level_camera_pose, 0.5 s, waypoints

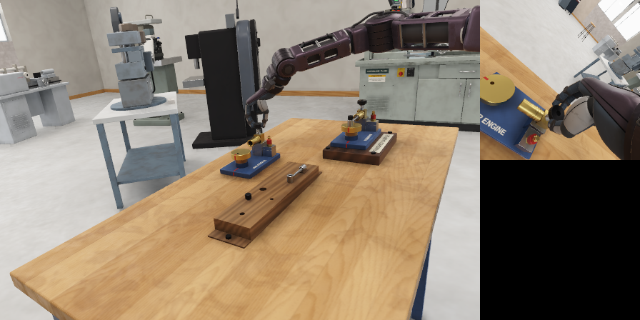R 30 262 1006, 0 100 0, -82 0 57, 21, tips 12 22 104, 21 55 106, 5 57 105, -8 34 54, -18 33 49. Camera 379, -3 35 94, 100 10 0
R507565501500600500418500557021t500500500i500500500m500500500r500500500l500500500

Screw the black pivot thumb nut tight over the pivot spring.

R508566502500600500510500600006t502513497i498492497m500492497r500500497l501500497
